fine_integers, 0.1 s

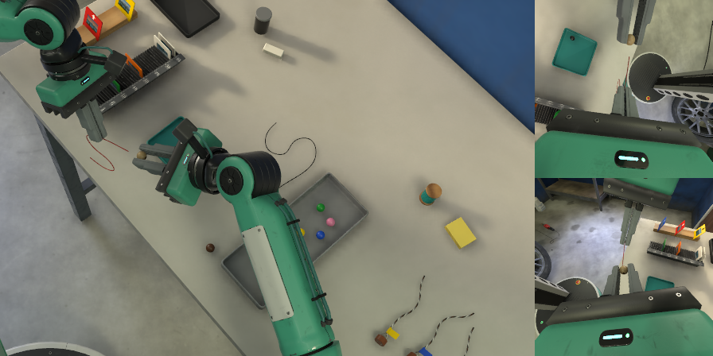R 445 272 161, -45 70 -56, 78 61 14, 15. L 398 353 147, 2 -48 -88, -89 -40 20, 1. Camera 282 -143 1099, 31 28 -91, 85 -51 13
44486,27181,16108,-9070,-20454,-6564,1517,39837,35335,14675,23036,-14151,3880,136

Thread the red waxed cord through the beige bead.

44427,27268,16106,-9067,-20457,-6560,964,40032,35071,14729,23067,-14181,3835,500
